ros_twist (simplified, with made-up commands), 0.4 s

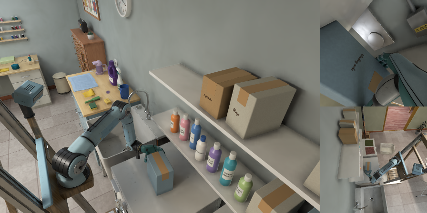R 677 -18 158, -16 -97 18, 99 -17 -1, 96, tips 16 -21 119, 23 112 119, 3 112 123, -12 111 120, -28 106 100. Camera 231 -831 1247, 42 70 -57, 86 -51 0

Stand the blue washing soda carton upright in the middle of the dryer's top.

twist: {linear: {x: 0.002, y: 0.030, z: 0.010}, angular: {x: 0.00, y: 0.00, z: 0.00}}
gripper: {position: 0.096}
thumb: {thumb_x: -0.003, thumb_y: -0.031, thumb_z: -0.021}
index: {index_x: -0.003, index_y: 0.043, index_z: -0.028}
middle: {middle_x: 0.003, middle_y: 0.032, middle_z: -0.023}
ring: {ring_x: 0.000, ring_y: 0.030, ring_z: -0.023}
little: {little_x: -0.005, little_y: 0.035, little_z: -0.029}
